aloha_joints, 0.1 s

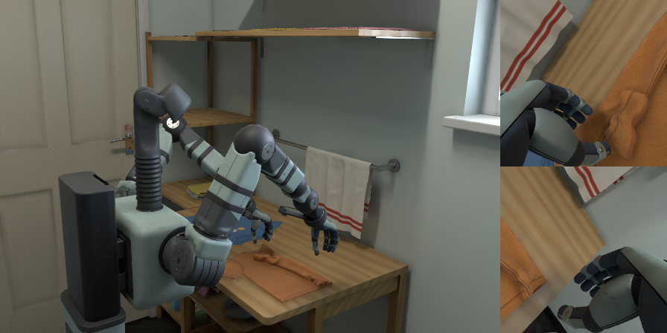R joints 160 7 13 116 11 -7 -8, 515 -156 139, 0 -1 -100, 99 15 0, 30, tips 13 18 105, 17 61 105, 4 60 105, -10 62 102. L joints 143 17 40 121 41 7 0, 492 106 83, -1 1 -100, -100 7 1, 36, tips 12 -15 105, 18 -63 105, 3 -64 105, -10 -64 102. Torso joints 565. Base. Camera -419 -1104 726, 56 79 -25, 82 -58 1
[2.499, 0.290, 0.703, 2.104, 0.718, 0.115, 0.006, 0.44, 0.012, -0.015, 0.105, 0.018, -0.063, 0.105, 0.003, -0.064, 0.105, -0.010, -0.064, 0.102, 2.785, 0.130, 0.232, 2.033, 0.185, -0.125, -0.137, 0.37, 0.013, 0.018, 0.105, 0.017, 0.061, 0.105, 0.004, 0.060, 0.105, -0.010, 0.062, 0.102, 0.565, 0.000, 0.000, 0.000]

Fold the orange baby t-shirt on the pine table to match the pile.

[2.451, 0.237, 0.706, 2.101, 0.732, 0.165, 0.085, 0.48, 0.012, -0.014, 0.105, 0.018, -0.065, 0.105, 0.003, -0.065, 0.105, -0.010, -0.065, 0.102, 2.785, 0.130, 0.232, 2.033, 0.185, -0.125, -0.137, 0.37, 0.013, 0.018, 0.105, 0.018, 0.061, 0.105, 0.004, 0.061, 0.105, -0.010, 0.062, 0.102, 0.565, 0.000, 0.000, 0.000]
